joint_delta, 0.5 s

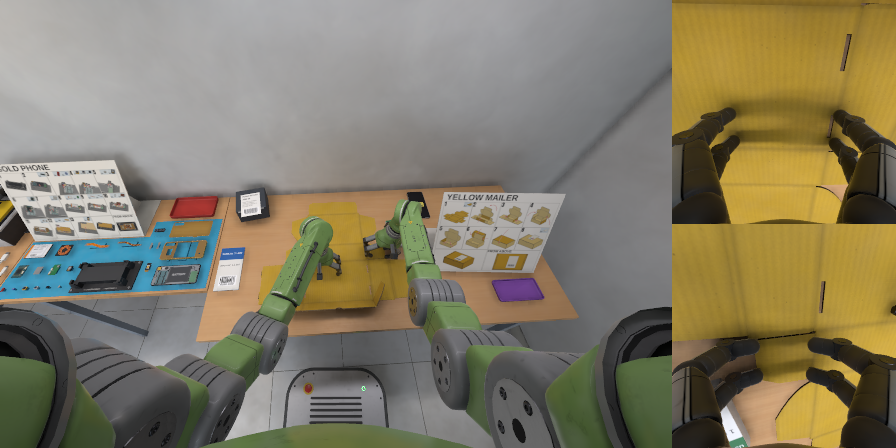R joints 2 20 16 45 164 99 52, 559 -158 8, -1 24 -97, -5 97 24, 47, tips 18 -31 131, 18 32 131, -18 32 131, -18 -31 131. L joints -19 6 21 63 35 -108 -33, 488 54 16, 1 0 -100, -4 100 0, 108, tips 19 63 146, 18 -62 146, -18 -62 147, -18 64 146. Torso joints 799. Base. Head 0 55. Camera 100 -1 855, 57 0 -82, 0 -100 0

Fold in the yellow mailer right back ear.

R494535478468476472521502t500498501i500499500m500500500r500499501 L500507486487491519492499t499499501i500500501m500499499r500496501 T498 B500500500
